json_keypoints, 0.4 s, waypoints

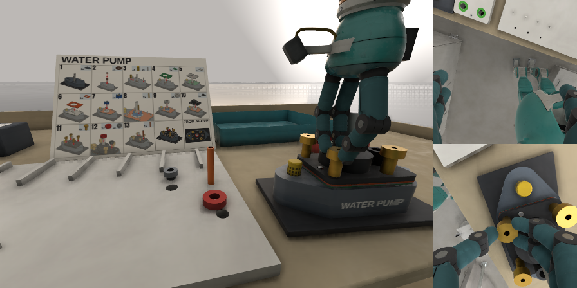R 310 -295 110, -1 0 -100, 80 -60 -1, 15, tips 0 -16 145, 12 16 146, -12 16 146. L 344 275 398, 0 0 -100, 0 -100 0, 126, tips 0 75 145, 12 -74 147, -12 -74 147. Base. Head -29 18. Camera 190 -45 189, 83 -45 -31, -48 -88 0
{"right": {"points": [311.6, -294.5, 230.2, 296.4, -284.5, 110.3, 324.3, -305.4, 110.1], "thumb": [0.0, -16.0, 144.7], "index": [11.5, 15.8, 145.6], "middle": [-11.5, 16.2, 146.4]}, "left": {"points": [343.7, 275.5, 517.8, 343.9, 202.3, 397.8, 343.6, 348.4, 397.7], "thumb": [0.0, 75.1, 145.4], "index": [11.5, -74.1, 146.5], "middle": [-11.5, -74.1, 146.5]}, "base": [0.0, 0.0, 0.000], "head": [-0.499, 0.319]}

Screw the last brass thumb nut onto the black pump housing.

{"right": {"points": [311.4, -294.6, 231.3, 291.7, -288.8, 111.4, 329.1, -302.1, 111.2], "thumb": [0.0, -18.8, 145.1], "index": [11.5, 19.5, 145.8], "middle": [-11.5, 19.0, 147.0]}, "left": {"points": [343.8, 275.5, 517.7, 343.9, 202.4, 397.8, 343.6, 348.5, 397.7]}, "base": [-0.1, 0.0, 0.000], "head": [-0.496, 0.317]}
